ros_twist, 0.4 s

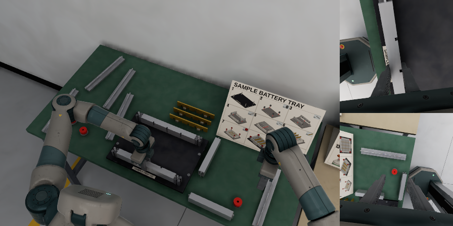R 503 -377 328, 0 0 -100, -100 0 0, 60. L 478 118 51, 0 0 -100, 100 0 0, 28. Base. Camera -84 -341 1455, 51 28 -81, 45 -89 -3

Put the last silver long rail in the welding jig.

right_twist: {linear: {x: 0.000, y: 0.000, z: 0.000}, angular: {x: 0.00, y: 0.00, z: 0.00}}
right_gripper: {position: 0.060}
left_twist: {linear: {x: 0.000, y: 0.000, z: -0.018}, angular: {x: 0.00, y: 0.00, z: 0.00}}
left_gripper: {position: 0.018}
cmd_vel: {linear: {x: 0.000, y: 0.000}, angular: {z: 0.000}}
